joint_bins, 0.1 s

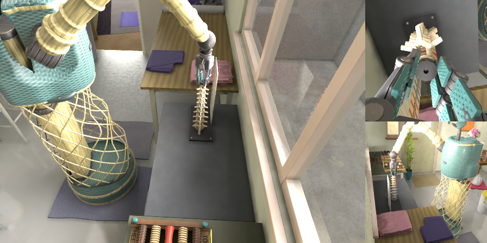R joints 134 13 12 100 151 39 156, 769 -222 409, 0 0 -100, -73 68 0, 27. Torso joints 814. Base. Camera 462 -1223 1171, 13 68 -72, 98 -19 0

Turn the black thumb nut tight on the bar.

129 127 127 129 127 126 129 119 128 128 128 128
